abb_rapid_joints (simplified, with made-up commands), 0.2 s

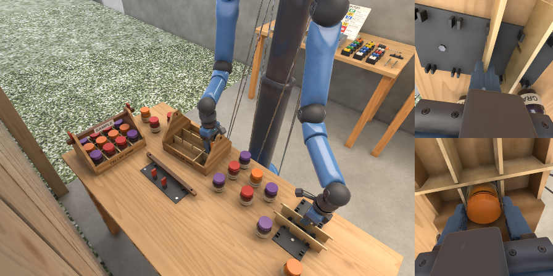R joints -29 -2 96 10 -90 113, 377 -9 914, -2 18 -98, -99 -11 0, 57. L joints 46 15 68 7 -90 45, 390 493 876, 0 -18 -98, 100 1 0, 4. Torso joints 845. Base. Camera 996 540 1759, -53 -50 -69, -69 72 1
T_ROB_R: MoveAbsJ [-29.0,-1.8,96.1,9.5,-90.4,113.1], v10, fine, tool0;
T_ROB_R: g_MoveTo 57.1;
T_ROB_L: MoveAbsJ [45.6,15.5,67.6,7.0,-90.4,44.5], v10, fine, tool0;
T_ROB_L: g_MoveTo 3.8;
Set_torso [845.0];
Set_base [0.0,0.0,0.0];

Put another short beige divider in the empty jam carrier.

T_ROB_R: MoveAbsJ [-28.7,-2.1,99.9,9.6,-93.9,113.4], v100, fine, tool0;
T_ROB_L: MoveAbsJ [45.3,14.6,72.7,7.0,-94.4,45.1], v150, fine, tool0;
T_ROB_L: g_MoveTo 0.0;
Set_base [0.0,0.1,0.0];
